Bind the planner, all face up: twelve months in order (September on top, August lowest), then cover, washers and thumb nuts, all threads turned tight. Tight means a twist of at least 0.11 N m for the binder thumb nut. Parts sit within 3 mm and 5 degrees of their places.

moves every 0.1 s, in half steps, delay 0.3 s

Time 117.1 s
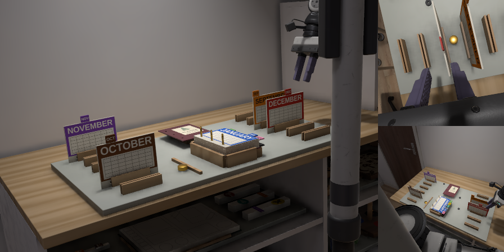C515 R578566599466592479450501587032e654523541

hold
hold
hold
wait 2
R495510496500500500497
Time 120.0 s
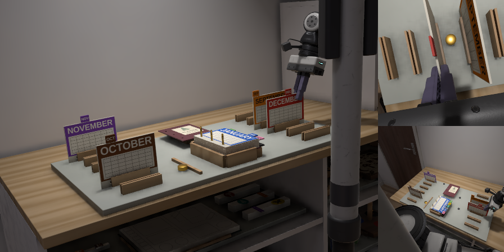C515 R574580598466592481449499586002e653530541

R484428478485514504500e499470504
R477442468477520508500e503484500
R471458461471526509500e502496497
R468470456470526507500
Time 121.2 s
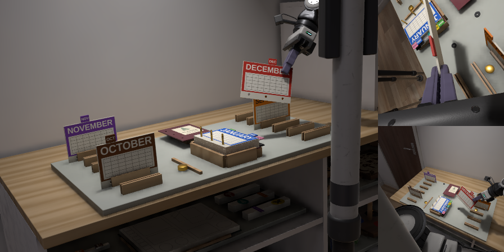C515 R560557579445574461483536592002e655527540

R466506455470526507500
R465508457470526507500
R466508458470526510500e515530469
R466508458470526510500e515532466
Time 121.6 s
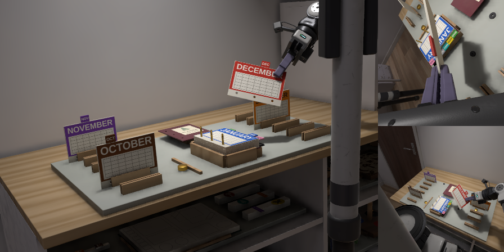C515 R553557570434563458497553585002e658532535

R468510459470526507500
R468512459470526507500
R467514461470526507500
R467514461471526509500
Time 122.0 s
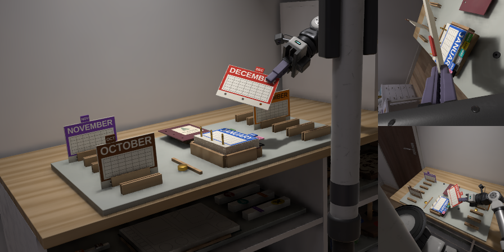C515 R546559561423550460508570571002e661539529

R468514462471526509500
R470516460471526509500e514524458
R470516460470526507500e512520459
R470518460471526506500
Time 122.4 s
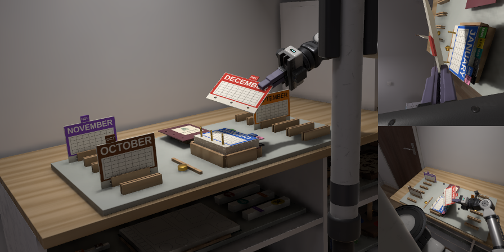C515 R540562553414537465515584552002e663547522

R470520463471528506500
R470522463472526507500
R470528463475522507500
R473534463479518505500
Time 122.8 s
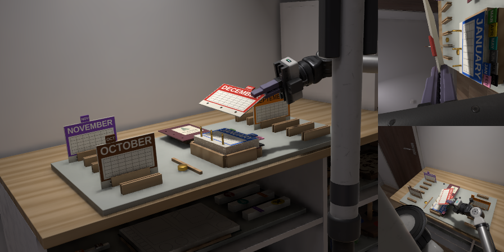C515 R533566545407527475519593530002e665552514

R481536471488512503500
R489532482
R495522494499502502500
hold
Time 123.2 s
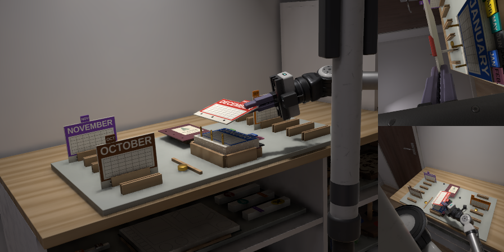C515 R528572538403520486518598511002e666556508

hold
hold
hold
hold
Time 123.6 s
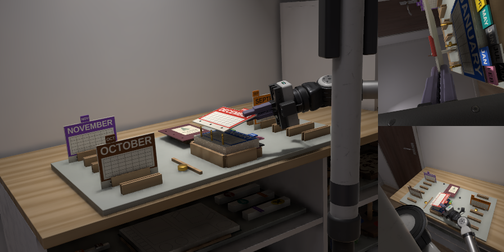C515 R527575537403519488517598510002e665559505

hold
R500506497
R500514497501498498500
R500518500
R500518500e497502500
R500520500
R501522498
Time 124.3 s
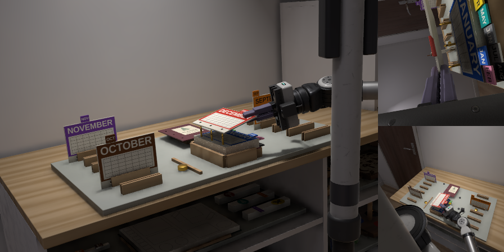C515 R527577536403519487518598510002e665559505

R500526500
R500526500
R500518500
R500506497
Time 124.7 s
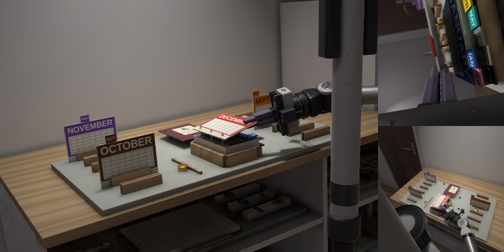C515 R527581536403519487518598511002e664561504

hold
hold
R500500500
R500500500500500500511
